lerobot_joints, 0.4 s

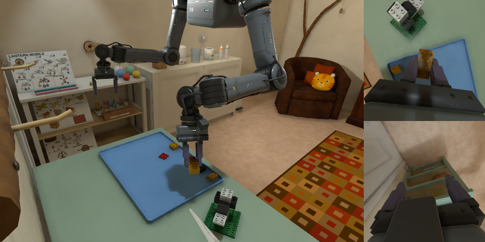R joints 10 -1 1 92 8 -99 82, 497 -247 943, 5 5 -100, -100 2 -5, 94. L joints -10 25 14 101 -70 -82 -46, 360 459 912, 11 35 -93, 95 -30 0, 31. Torso joints 594. Base. Camera 670 964 1357, -42 -79 -45, -89 45 2
{"right_j1.pos": 9.6, "right_j2.pos": -1.5, "right_j3.pos": 1.4, "right_j4.pos": 92.3, "right_j5.pos": 8.0, "right_j6.pos": -99.1, "right_j7.pos": 82.0, "right_grip.pos": 100, "left_j1.pos": -9.9, "left_j2.pos": 25.0, "left_j3.pos": 13.9, "left_j4.pos": 101.4, "left_j5.pos": -69.6, "left_j6.pos": -82.1, "left_j7.pos": -46.1, "left_grip.pos": 33, "t1.pos": 593.9, "forward.pos": 0.0, "left.pos": 0.0, "turn_left.pos": 0.0}

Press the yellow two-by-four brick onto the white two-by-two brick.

{"right_j1.pos": 9.6, "right_j2.pos": -1.4, "right_j3.pos": 1.4, "right_j4.pos": 92.4, "right_j5.pos": 8.0, "right_j6.pos": -99.2, "right_j7.pos": 82.0, "right_grip.pos": 100, "left_j1.pos": -21.9, "left_j2.pos": 41.4, "left_j3.pos": 16.5, "left_j4.pos": 104.0, "left_j5.pos": -62.7, "left_j6.pos": -60.3, "left_j7.pos": -59.0, "left_grip.pos": 18, "t1.pos": 593.1, "forward.pos": 0.0, "left.pos": -0.1, "turn_left.pos": 0.0}
